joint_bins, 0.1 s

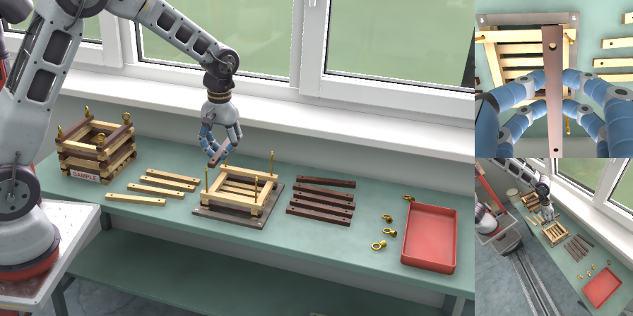R joints -42 25 106 1 49 -127, 701 356 880, 0 1 -100, -98 20 0, 12, tips 19 -14 145, 18 14 145, -18 14 146, -18 -13 146. Torso joints 296. Base. Camera 932 -828 1584, -13 85 -52, 99 16 0

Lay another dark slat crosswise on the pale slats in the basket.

126 127 130 128 127 130 0 128 128 128 128 128 128 128 128 128 128 128 128 128 128 128 128
